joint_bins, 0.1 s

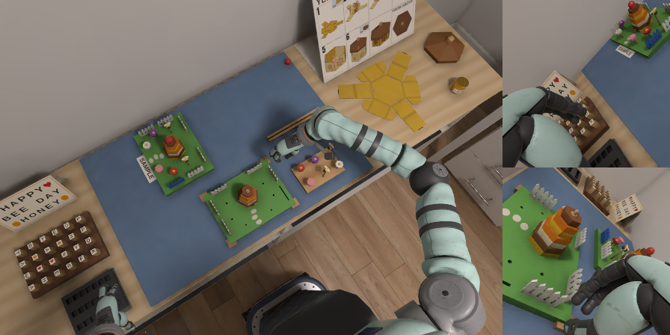R joints 58 54 -45 79 119 -72 -26, 570 -197 104, 3 7 -100, 34 94 7, 14, tips 12 26 104, 20 52 105, 5 53 105. L joints 17 122 -12 130 97 -49 65, 419 353 251, 0 0 -100, -100 0 0, 81, tips 13 10 103, 18 -89 104, 3 -89 105. Torso joints 243. Base. Camera 304 80 1098, 27 -17 -95, -52 -85 0

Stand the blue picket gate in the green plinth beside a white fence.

127 132 127 132 120 135 141 44 128 128 128 128 128 128 128 128 128 128 128 128 128 128 128 128 255 128 128 128 128 128 128 128 128 128 128 128 128 128
